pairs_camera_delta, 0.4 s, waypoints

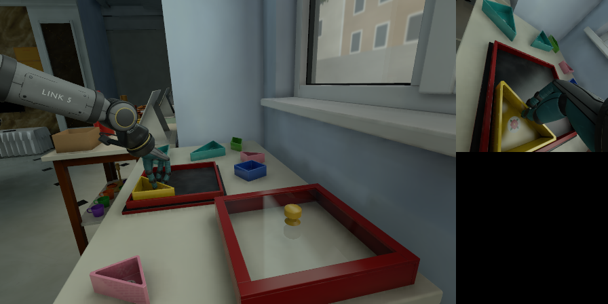R -189 85 610, -4 97 23, 56 -17 81, 0, tips 14 32 105, 18 43 106, 3 43 104. Base. Camera 1089, -5 -95 -29

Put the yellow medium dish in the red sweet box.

position x=-5 y=+3 z=-4 rotation rx=-0.1 ry=+0.2 rz=-0.1 thumb thumb_x=+3 thumb_y=+26 thumb_z=-12 index index_x=-3 index_y=-17 index_z=-8 middle middle_x=+1 middle_y=-7 middle_z=-4
